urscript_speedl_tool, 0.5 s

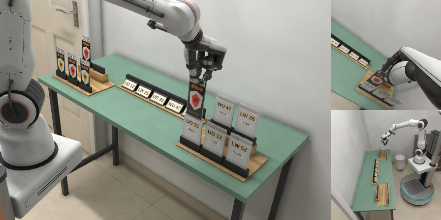R 132 485 1053, 5 99 9, 62 -10 78, 0, tips 21 59 176, 33 75 178, 3 74 177, -14 60 81, -29 54 76. Base. Camera 770, 3 50 86, 100 -5 0

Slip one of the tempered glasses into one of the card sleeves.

speedl(in_tool([-0.002, -0.012, 0.076, 0.00, 0.00, 0.00]), a=5)
rq_move(255)
set_thumb([0.000, 0.000, 0.000])
set_index([0.000, 0.000, 0.000])
set_middle([0.000, 0.000, 0.000])
set_ring([0.000, 0.000, 0.000])
set_little([0.000, 0.000, 0.000])
set_base([0.000, 0.000, 0.000])
